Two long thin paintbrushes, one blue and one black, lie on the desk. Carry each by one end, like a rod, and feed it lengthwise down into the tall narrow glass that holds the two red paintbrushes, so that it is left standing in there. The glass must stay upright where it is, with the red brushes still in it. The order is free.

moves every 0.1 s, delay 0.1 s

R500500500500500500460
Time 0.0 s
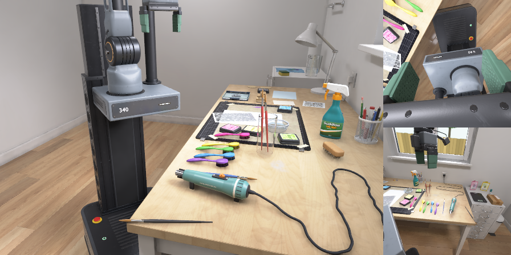C520 R477506484500600501413500451094e427447551

R502501492500497500460
R505503479500493500460
R508508465500490500500
R510511455500487500500
R509515451500485500460
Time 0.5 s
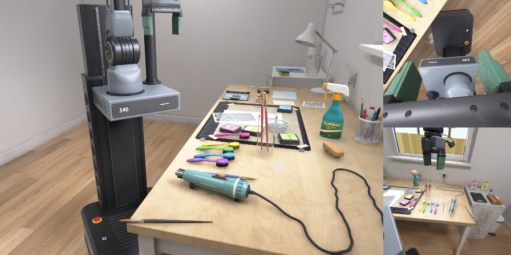C520 R480508473500600501420500440081e432447544

R506518450499485500460
R503520451499485500467
R502523452499486500500
R500526453499486500500
R498528454499486500500
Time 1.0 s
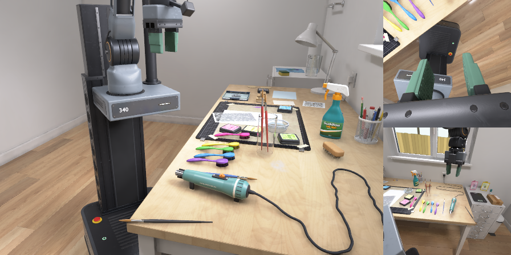C520 R483519446500600501439501420040e444451521

R496530456499487499500
R494532458499488499500
R493534460499488500500
R491536462499488500500
R490538464499489500500
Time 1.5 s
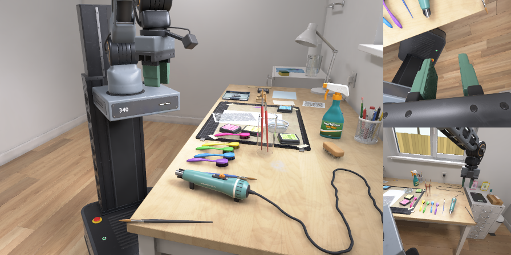C520 R480536423500600501461501408034e450463500

R489539466499489500500
R488541468499489500500
R487543471499490500500
R487544474500491500500
R487545476499491500500
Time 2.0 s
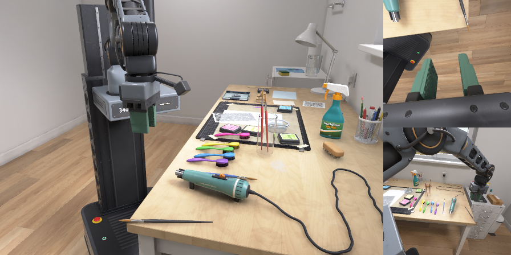C520 R473559405500600501480501402034e450480483

R486547478499491500500
R486547481499492500500
R487549484499493500500
R488550487500493500500
R490547491500495500500
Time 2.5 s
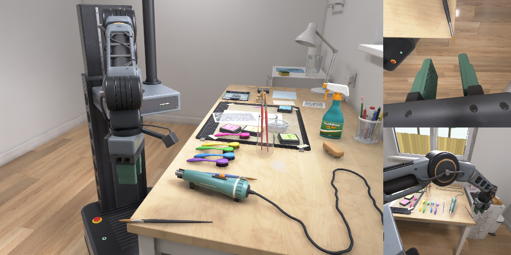C520 R466585395500600500495500400034e449501471

R493541494499497500500
R496532496499498500500
R498523498
R499514500
R500505500
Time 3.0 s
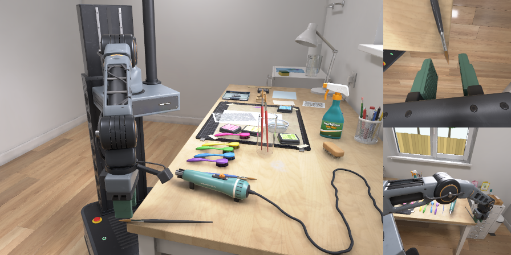C520 R463604392500600500500500400034e447518467

hold
hold
R501500500500500500492
R504502500
R508505500
R511508500
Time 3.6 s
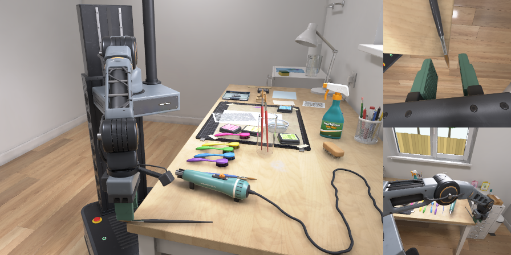C520 R464605392500600500500500400030e448520467

R512510501
R511511500
R509511500500499500496
R506509500
R503506500
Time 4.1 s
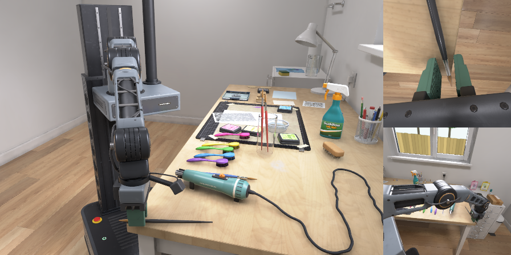C520 R470610392500600500501500400022e451528468

hold
hold
R500500500500501500478
hold
hold
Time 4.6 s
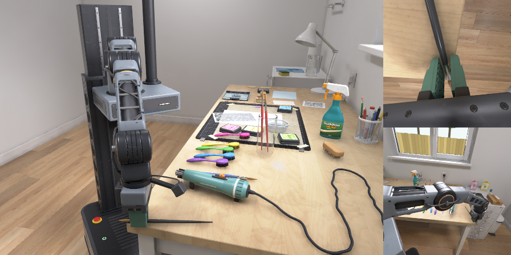C520 R471611392500600500500500400009e451530468

hold
hold
hold
R501487501500499501500
R505472502499497502500
R512461506499493504500
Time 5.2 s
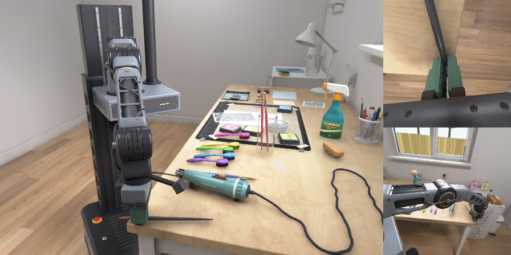C520 R471608392499600500501500400007e451527468

R519457511500490506500
R524457513500488508500
R527460515499486510500
R528465515498485510500
R528468515498485510500
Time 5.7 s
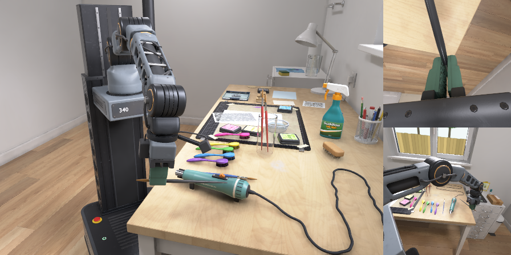C520 R483585399485599496523499403007e459507473

R528470515498486511500
R528471515497486511500
R528472515496486511500
R529473516496486511500
R530474516495487511500
